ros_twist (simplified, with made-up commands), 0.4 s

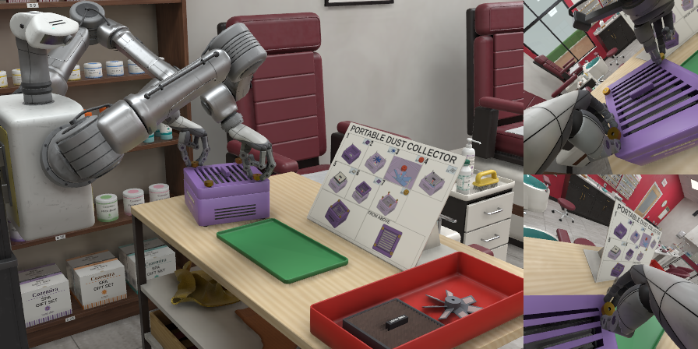R 616 -27 136, 0 0 -100, 63 -78 0, 22, tips 15 31 134, 25 69 135, 7 70 136, -11 44 71. L 527 184 136, 0 1 -100, -99 10 1, 17, tips 16 -33 134, 25 -68 135, 6 -66 135, -11 -46 60. Base. Camera -277 -1427 669, 52 80 -31, 84 -55 -1

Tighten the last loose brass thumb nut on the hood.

right_twist: {linear: {x: 0.000, y: -0.001, z: -0.002}, angular: {x: 0.00, y: -0.01, z: -0.03}}
right_gripper: {position: 0.004}
right_thumb: {thumb_x: 0.001, thumb_y: 0.024, thumb_z: -0.007}
right_index: {index_x: -0.002, index_y: -0.011, index_z: -0.004}
right_middle: {middle_x: -0.003, middle_y: -0.012, middle_z: -0.006}
right_ring: {ring_x: 0.000, ring_y: 0.000, ring_z: -0.006}
left_twist: {linear: {x: -0.001, y: -0.001, z: -0.001}, angular: {x: -0.01, y: 0.01, z: 0.05}}
left_gripper: {position: 0.018}
left_thumb: {thumb_x: 0.000, thumb_y: 0.040, thumb_z: 0.012}
left_index: {index_x: 0.003, index_y: -0.018, index_z: 0.005}
left_middle: {middle_x: 0.001, middle_y: -0.016, middle_z: 0.007}
left_ring: {ring_x: 0.000, ring_y: 0.000, ring_z: 0.000}
cmd_vel: {linear: {x: 0.000, y: 0.000}, angular: {z: 0.000}}
